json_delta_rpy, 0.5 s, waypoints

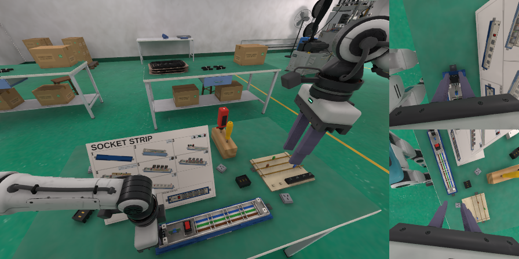R 349 -341 1103, 0 0 -100, 90 -43 0, 42. L 333 61 841, 0 0 -100, 100 1 0, 29. Base. Camera 153 -21 1388, 77 -19 -61, -24 -97 0

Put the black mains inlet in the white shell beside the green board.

{"right": {"position": {"x": 0.4, "y": -0.1, "z": -0.1}}, "left": {"position": {"x": 0.0, "y": 0.0, "z": -3.9}, "rotation": {"roll": 0.4, "pitch": 0.3, "yaw": 0.0}, "grip": 0.31}, "base": {"forward": 0.0, "left": 0.1, "turn_left": 0.0}}
